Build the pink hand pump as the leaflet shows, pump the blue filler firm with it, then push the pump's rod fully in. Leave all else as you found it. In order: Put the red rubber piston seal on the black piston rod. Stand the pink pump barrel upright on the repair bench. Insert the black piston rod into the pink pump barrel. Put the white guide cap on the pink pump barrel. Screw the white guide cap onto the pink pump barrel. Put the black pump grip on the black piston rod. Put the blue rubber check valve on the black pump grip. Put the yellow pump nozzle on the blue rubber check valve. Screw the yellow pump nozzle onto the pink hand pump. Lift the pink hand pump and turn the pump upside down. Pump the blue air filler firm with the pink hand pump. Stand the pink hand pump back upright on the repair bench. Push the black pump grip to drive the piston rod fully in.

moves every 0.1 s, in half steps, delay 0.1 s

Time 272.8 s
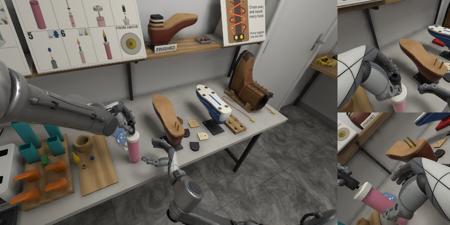C542 R490648354409513539539500592071t512507634i525595635m506595635r489595631e595687288 L471620362547588507512501401019t515469634i526434635m507433634r489454561e443517269

Lt499492498i499504499m500504499
Lt500499500i500501500m500501500
Lt500501500i500499500m500499500
hold
Lt500500499i500499500m500499500
Lt500501500i500499500m500499500
Lt499504500i500495500m500495500
Lt499508500i500490500m500491500r500502505
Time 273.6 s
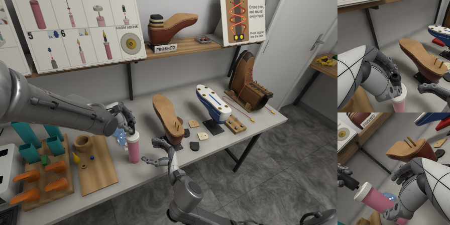C542 R490648354409513539539500592071t512508634i525595635m506595635r489595631e595687288 L471620362547588507512501401023t515471634i526432635m507431635r489454561e443517269

Lt499505500r500501506
Lt500502500r500501506
Lr500501506
hold
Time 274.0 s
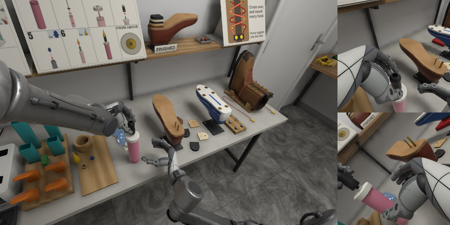C542 R490648354409513539539500592071t512508634i525595635m506595635r489595631e595687288 L471620362547588507512501401038t514477634i526423635m507422635r489455566e443517269

L500496500r500501503
L496490498
L491480496r500500501
L485466495
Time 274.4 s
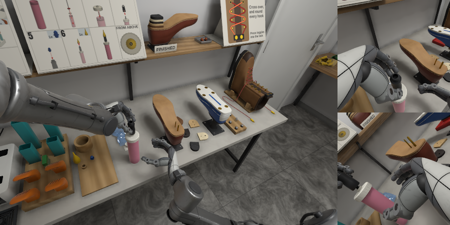C542 R490648354409513539539500592071t512508634i525595635m506595635r489595631e595687287 L471619362547588507512501401038t514477634i526422635m507422635r489457571e443517269

L480458495
L477454493
L480460495
L486472496
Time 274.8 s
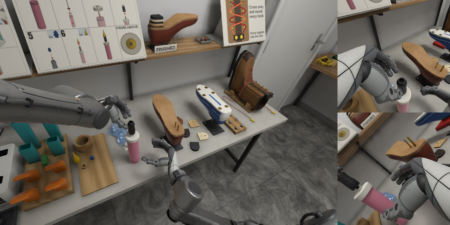C542 R490648354409513539539500592071t512508634i525595635m506595635r489595631e595687288 L467612361547588507512501401038t514477634i526422635m507422635r489457571e436516262

L495484497
hold
hold
L501498498
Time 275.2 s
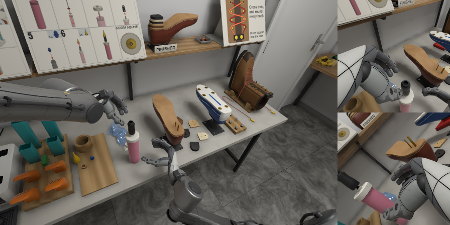C542 R490648354409513539539500592071t512508634i525595635m506595635r489595631e595687287 L465608361547588507512501401038t514477634i526422635m507422635r489457571e432517259

hold
Rt500499500m500499500
Rt499496500i498505501m499487496r499494499
Rt498490501i495510501m499468483r499474491
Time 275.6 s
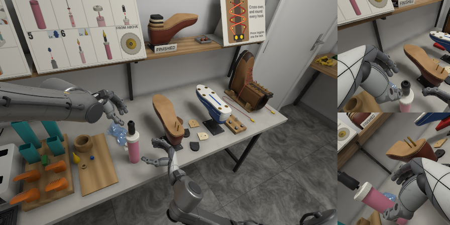C542 R490648354409513539539500592071t511507634i525595635m506594635r489595631e595687288 L465608361547588507512501401038t514477634i526422635m507422635r489457571e432517259

Rt498486499i494511500m500459463r499453468
Rt498487499i493512498m501467453r501457449
Rm502484464r501477452
hold
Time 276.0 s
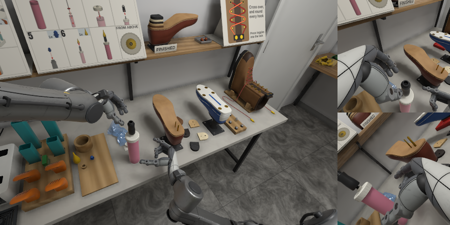C542 R490648354409513539539500592073t509491633i517612634m506548586r488543582e595687287 L465608361547588507512501401038t514477634i526422635m507422635r489457571e432517259

Rm500499494
Rm500500498r500500497
R498498495t501505501i500497501 L496498498498502499500e486514502
R493498488499500497500t501509501i500493501e495498511 L486498498495504496500e452538495
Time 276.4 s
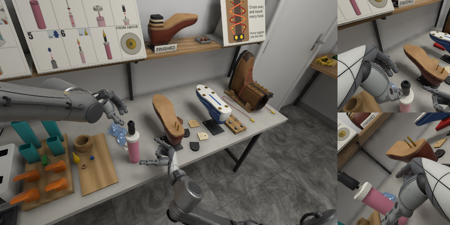C542 R490648354409513539539500592073t509490633i516612634m507547580r489544572e595687287 L465608361547588506512501401038t514477634i526422635m507422635r489457571e432517259

R480496471498500495500t502511500i500490501e488494521 L464500497489508490500e407578486
R463496452497500492500t502511500i500490500e467496513 L430500494484514486500e378618478
R447496433495502491500t502510500i500491500e439502489 L399498486485514480500e381632471
R435496417494502489500t502510500i500490500e416504467 L378496478492508474500e400624460
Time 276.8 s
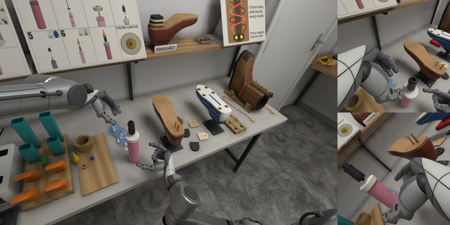C542 R485647347410518539540500592054t511503634i516600635m507547580r489544572e592687290 L455608360553585495505492400038t514476634i526422635m507422635r489456571e417530256

R429494412494502484500t502510500i500489500e406500461 L373494469501500474500e418608449
R428498418496500480500t502510500i500489500e410490485 L376496464511490476500e429598434
R429504434498496475500t502510500i500489500e422480530 L379500457515486483500e444580425
R430514452504492469500t502509500i500489500e431470567 L384510450513486486500e457572427
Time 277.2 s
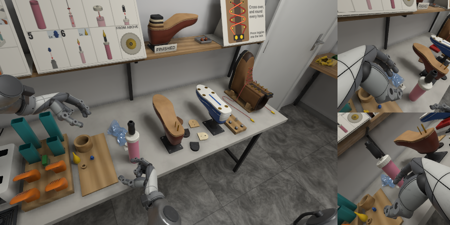C542 R470648330413530539541499591035t513516634i516587635m507547580r489544572e574687283 L429607354567574499506494400038t514476634i526422635m507422635r489456571e399553245

R431524472507490461500t501508500i500489500e436460585 L398514450509490491500e468558436
R432532490508488455500t501507500i500495500e437450592 L412520448506494496500e479542450
R432534504509486453500t501506500i500495500e439448584 L431516454
R434532513507484457500t499500500i500495499e445446576 L456512466
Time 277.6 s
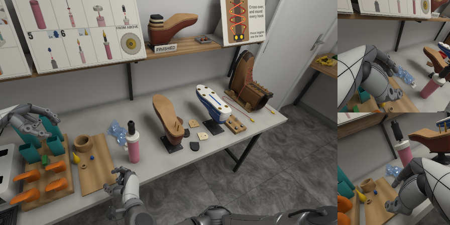C542 R453656326424554536530481593019t515526634i516576636m507547580r489544572e557676303 L406611343570571509512500401038t514476634i526422635m507422635r489456571e391565228

R440526529501482465500t500508498i501486497m500500498r500500498e454446569 L478506481500500500500e495518491
R449518553492482474500t500500501i500498500m499500500r501500500e471454557 L494502493
R455510578483482485500t500502500i500499500m500500501e486464549 L501498498
R461504599476484495500t500510498i501493498m500500499r500500498e498468547
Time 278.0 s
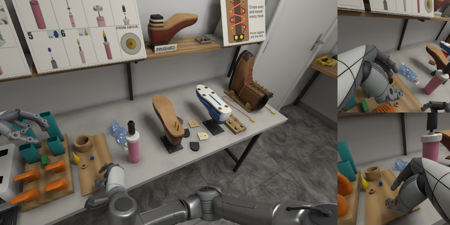C542 R443661333433569527517478596012t515529634i517569634m507547579r490544571e551669313 L403612340570571509512500401038t514476634i526422635m507422635r489456571e390567226

R467500604474486503500t500501500i499503501m500500501r499500500e504470548
R473498596475488506500t500498500e504470544
R481498575480490506500r500500502e503474537
R490496550487492505500e504476533
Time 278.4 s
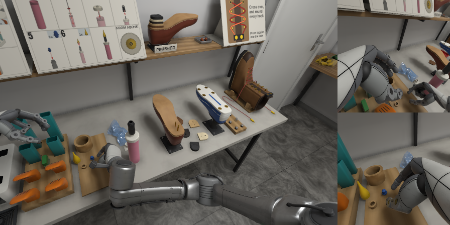C542 R435662352431572508507495600012t515530634i516571636m507547580r489544571e550662322 L403612341570571509512500401038t514476634i526422635m507422635r489456571e390567226

R495496529494496504500e504482524
hold
Rt500500501
hold
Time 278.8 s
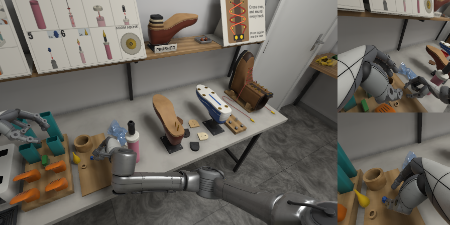C542 R433662357430571503504500600015t515529634i516572636m507547581r489544572e551658327 L403612341570571509512500401038t514476634i526422635m507422635r489456571e390567226

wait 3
R504498500 L504498500
hold
R504498500
hold
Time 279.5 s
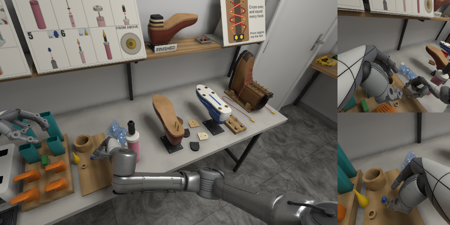C542 R434662358429571504505500600015t515529635i516572636m507547581r489544572e551658327 L403612341570571509512500401038t514476634i526422635m507422635r489456571e390567227

hold
R497502501
R491508500
R482518500498500499500
R475524502
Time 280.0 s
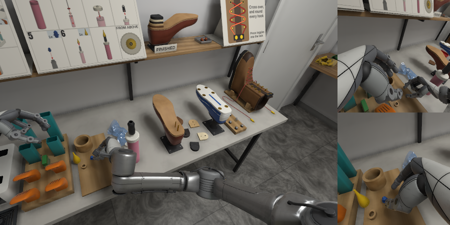C542 R433663358429571503505500600014t515529635i516572636m507547581r489544572e551658327 L403612341570571509512500401038t514476634i526422635m507422635r489456571e390567227

R473526501
R476522500
R485514500
R494506499
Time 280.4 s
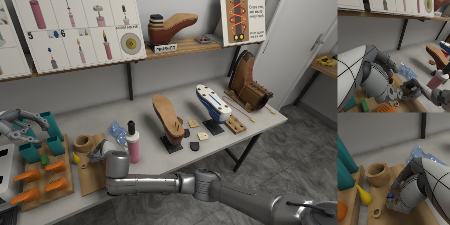C542 R427669358430571503505501600014t515529635i516572636m507547581r489544572e546658324 L403612341570571509512500401038t514476634i526422635m507422635r489456571e390567227

hold
R503500499
Rt500503500i500497500
Rt501506500i500494500
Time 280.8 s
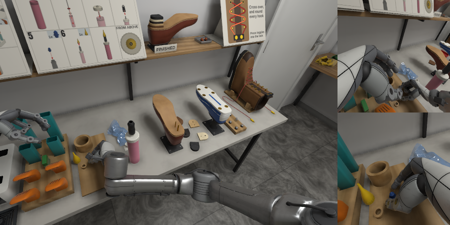C542 R426670358430571503505500600014t515529635i516572636m507547581r489544572e546658324 L403612341570571509512500401038t514476634i526422635m507422635r489456571e390567227

Ri501494500
Rt501506500i501493500
Rt501505500i501494500
Rt501505500i500494500
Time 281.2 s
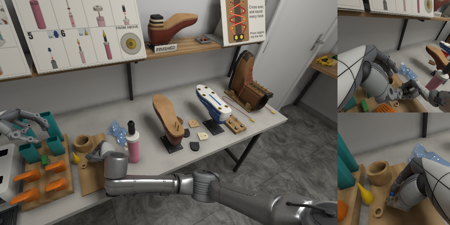C542 R426670358430571503505500600005t516535635i517566636m507547581r489544572e546658324 L403612341570571509512500401038t514476634i526422635m507422635r489456571e390567227

Rt501505500i501493500
Rt500503499i500496499m500500499r500500499
Rt500507497i501492496m500500497r500500497
Rt501509496i502491495m500500496
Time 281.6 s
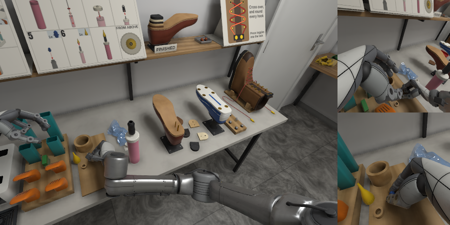C542 R426670358430571503505500600001t516537635i517561637m507547580r489544571e546658324 L403612341570571509512500401038t514476634i526422635m507422635r489456571e390567227

Rt501511497i502490497r500500497
Rt501511497m500500497r500500497
Rt501510498m500500497r500500497
Rt501509497i501489496m500500497r500500497
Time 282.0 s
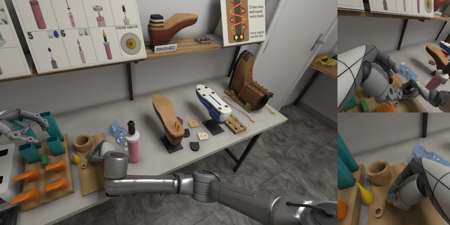C542 R426670358430571503505500600000t517539634i518561636m507547576r489544568e546658324 L403612341570571509512500401038t514476634i526422635m507422635r489456571e390567227

Rt501509497m500500497r500501497
R503496499
R503490499t501510497i502491497m500500497r500501497
R503482499
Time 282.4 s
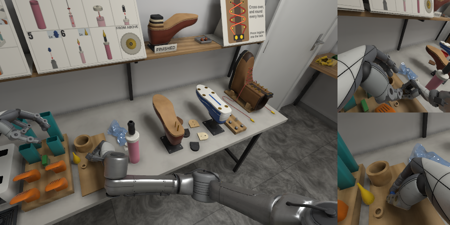C542 R426670358430571503505500600000t516538634i517560636m507547573r489545564e546658324 L403612341570571509512500401038t514476634i526422635m507422635r489456571e390567227

R503464499504498502500t501510497m500500497r500501497e498486514
R505444498505496503500e499482522
R509418495509492504500t501510498m500501498r500501499e501478527
R511398494513490506500e504470535
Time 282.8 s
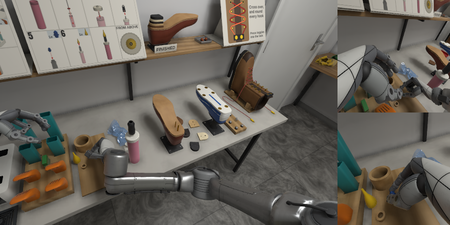C542 R426663358429570503503498600000t517538634i518560636m507547570r489546561e546656326 L403612341570571509512500401038t514476634i526422635m507422635r489456571e390567227

R517384492514490509500e511448556
R524378491514492509500e511438561
R535378492509500504500e508428563
R542380491505506503500e504418562
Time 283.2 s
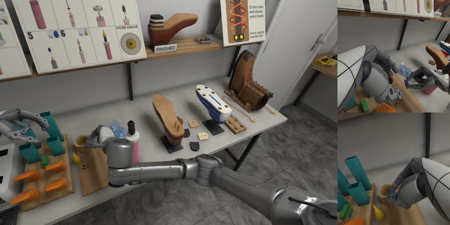C542 R429641357425566505497489599000t516538635i518561636m507548569r489546561e548647336 L403612341570571509512500401038t514476634i526422635m507422635r489456571e390567227

R547382489502510501500e499416555
R554386492498512499500e494430537
R565402497495512497500e498454523
R579424506493508497500e518468524
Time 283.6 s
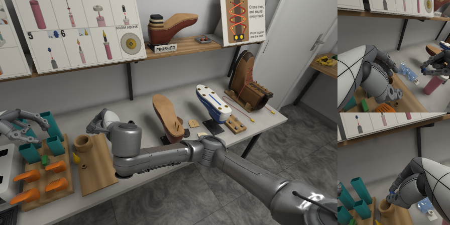C542 R438617355425565511504487599000t516539635i518561636m507548569r489546561e549632347 L403612341570571509512500401038t514476634i526422635m507422635r489456571e390567226

R597456514489504495500e544490525
R609480522487500494500e564508523
R607496526487498494500e573516519
R595502524488498492500e570518515
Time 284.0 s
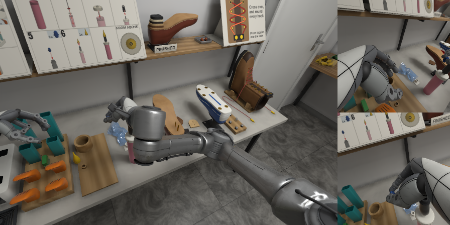C542 R460606358427568509507494600000t516539635i518561636m507548569r489546561e561630353 L403612341570571509512500401038t514476634i526422635m507422635r489456571e390567227

R569504517490498493500e552510511
R544504510
R522502504
R510498502498500499500
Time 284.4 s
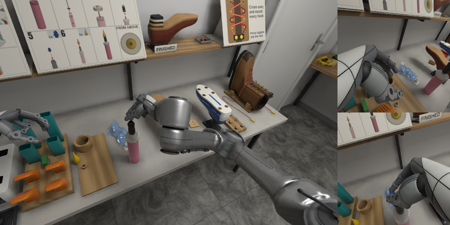C542 R472607361429570504505500600000t516539635i518561636m507548569r489546561e568632354 L403612341570571509512500401038t514476634i526422635m507422635r489456571e390567226

hold
hold
R503502499499500497500
R501504498497500496500
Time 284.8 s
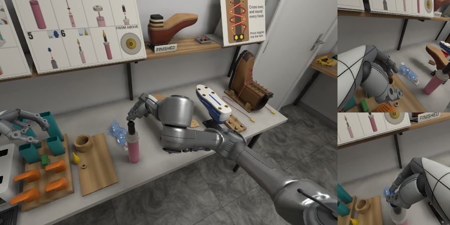C542 R473607362429571503505500600000t516539635i518561636m507548569r489546561e569632354 L403612341570571509512500401038t514476634i526422635m507422635r489456571e390567226

R501508498494500495500
R503510499493500492500
R503512499
R503512499
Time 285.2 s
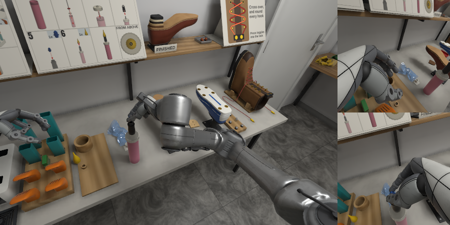C542 R473609362433574500505504600000t516538635i518561636m507548569r489546561e568631354 L403612341570571509512500401038t514476634i526422635m507422635r489456571e390567226

R503512499498500499500
R503510499
R503506499
R503504499
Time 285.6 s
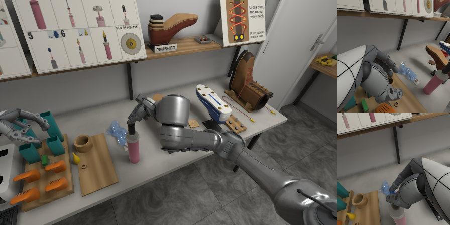C542 R473612362433575500505505600000t516538635i518561636m507548569r489546561e568633353 L403612341570571509512500401038t514476634i526422635m507422635r489456571e390567226

hold
hold
Rt502508498i500493498m500500499
Rt501503499i500498499
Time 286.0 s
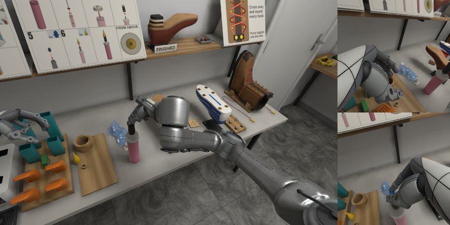C542 R473612361433574500505505600000t516538635i518561636m507548569r489546561e568633353 L403612341570571509512500401038t514476634i526422635m507422635r489456571e390567226

Rt500499500i501500500m500500501
Ri501500500m500500501
Rt500499500i500501500
Rt500499500
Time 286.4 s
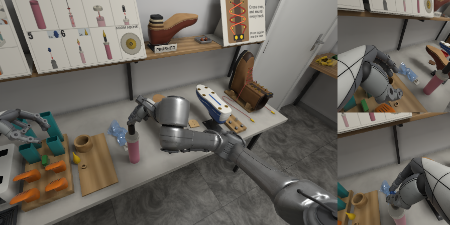C542 R473612362433575500505505600003t516536635i518562636m507548569r489546561e568633353 L403612341570571509512500401038t514476634i526422635m507422635r489456571e390567226

Rt499497500i499503500
Rt499494499i499508499m500500502r500499503
Rt499494499i498509499r500499506
Rt500497499i499505499m500497505r500499506
Ri499501500m500499504r500499506
Rt500501500r500499505
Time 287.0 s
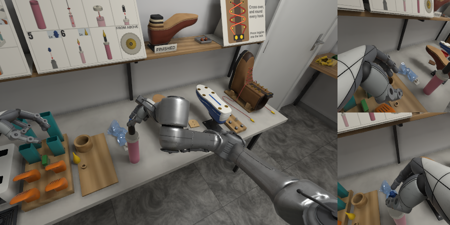C542 R473612362433575500505505600012t515531634i517570635m507547573r489545566e568633353 L403612341570571509512500401038t514476634i526422635m507422635r489456571e390567226

Rm500500502r500499504
R507494499m500500502
R513486500m500500502
R521474499m500500502e517474517
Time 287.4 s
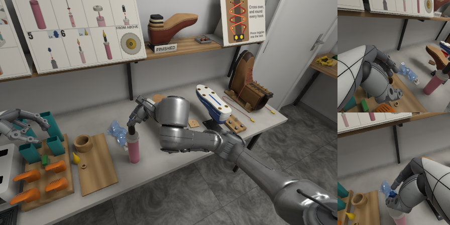C542 R473612362433575500505505600011t515532634i517570635m507546575r489544571e568633353 L403612341570571509512500401038t514476634i526422635m507422635r489456571e390567226

R523462498t500499500i500501500m500500502e525452527
R510452493502496501500m500500502e518440528
R490450489502494501500m500500502e503430526
R456460482501494503500m500500502e487424523
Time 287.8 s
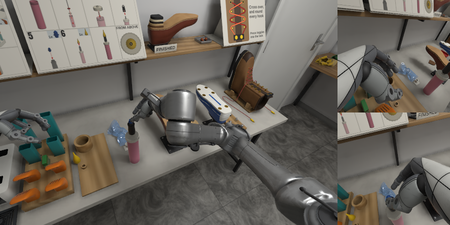C542 R476605361433574500505505600012t515531634i517571635m507546577r489544571e572625358 L403612341570571509512500401038t514476634i526422635m507422635r489456571e390567226

R427476477501494503500i500499500m500501502e460440510
R407496472501492503500e437474493
R397512470503492504500e425496481
R396528472503492504500e428506475
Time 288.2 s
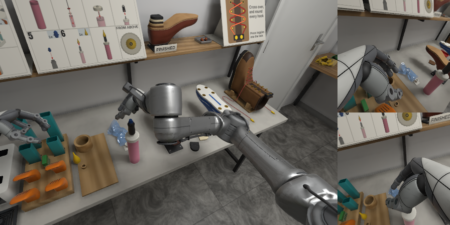C542 R462601357432574497500504600012t515531634i517571635m507547580r489544571e564613360 L403612341570571509512500401038t514476634i526422635m507422635r489456571e390567226

R401542476503492504500e438516473
R413558484502492505500e451528473
R423574490502494505500e464540472
R435588496502494505500e477548474
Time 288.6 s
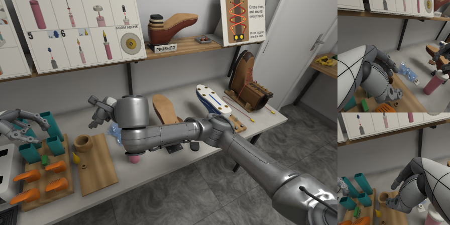C542 R441609352432573494494502600012t515531634i517571635m507547580r489544571e551615355 L403612341570571509512500401038t514476634i526422635m507422635r489456571e390567226

R443598500503494504500e484552473
R450604503503494504500e487554472
R455602508e489552471
R462600511501496503500e491550472
